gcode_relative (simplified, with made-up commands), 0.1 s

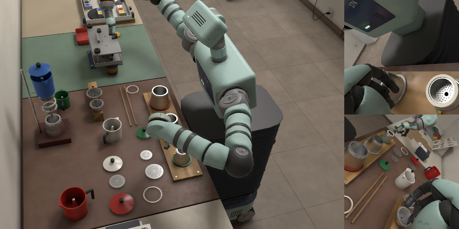R 470 -331 257, 0 0 -100, 9 100 0, 36, tips 13 6 95, 13 73 95, 5 37 62. L 353 230 114, 0 1 -100, 61 79 0, 34, tips 13 -7 93, 13 -71 94, 5 -37 62. Base. Camera 655 1101 1177, -23 -67 -70, -96 28 4

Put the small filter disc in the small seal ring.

T1 G91 G1 X0.0 Y0.0 Z0.0 A0.0 B0.0 C0.0 S36.2
T2 G91 G1 X18.5 Y-9.6 Z-1.5 A-0.1 B0.0 C4.1 S34.3
